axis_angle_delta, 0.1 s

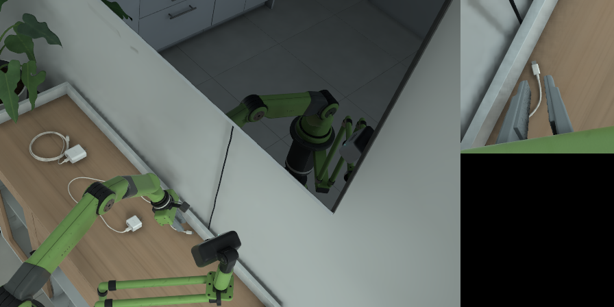R 440 -402 32, -5 -53 -85, -100 10 0, 22. Camera -551 -346 1637, 64 -10 -77, 4 -99 16

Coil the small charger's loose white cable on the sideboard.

position: 0.0 -0.3 -2.1; rotation: 0.00 -0.04 -1.00 1.1
